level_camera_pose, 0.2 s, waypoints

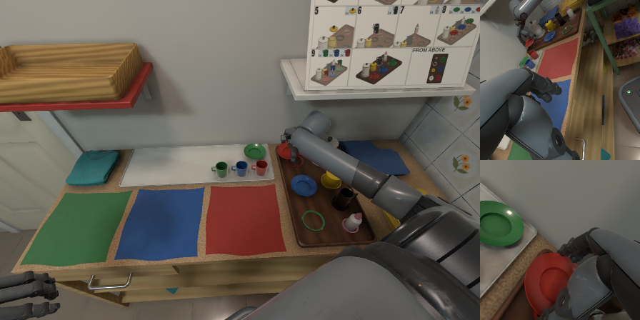R 199 588 583, 2 100 -3, -11 4 99, 88, tips 17 -5 124, 29 101 125, 6 98 125, -14 42 56. L -370 422 21, 0 100 0, -79 0 -61, 96, tips 17 13 122, 29 -106 123, 6 -107 125, -18 -107 121. Base. Head -28 48. Camera 660, 0 74 67, 100 0 0
R550647396502600497489504599088t500500500i500500500m500500500r500500500 L407605255500600500421500439096t500500500i500500500m500500500r500500500 B500500500 E500500

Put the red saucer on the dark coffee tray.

R555648395502600496491504600073t500511502i500494502m500497500 E501500
